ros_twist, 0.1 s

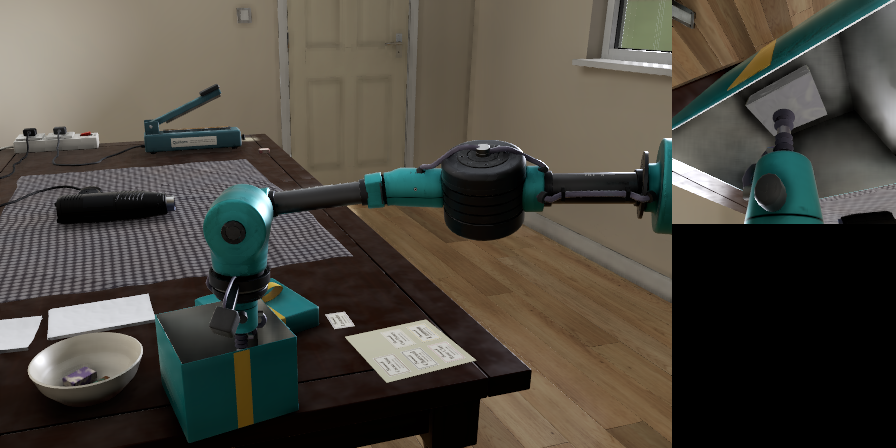R 606 24 37, 3 2 -100, 77 64 3, 40. Camera 191 562 441, 44 -84 -32, -88 -47 -1

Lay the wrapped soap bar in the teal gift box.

twist: {linear: {x: 0.001, y: 0.003, z: 0.147}, angular: {x: 0.01, y: -0.01, z: -0.34}}
gripper: {position: 0.040}
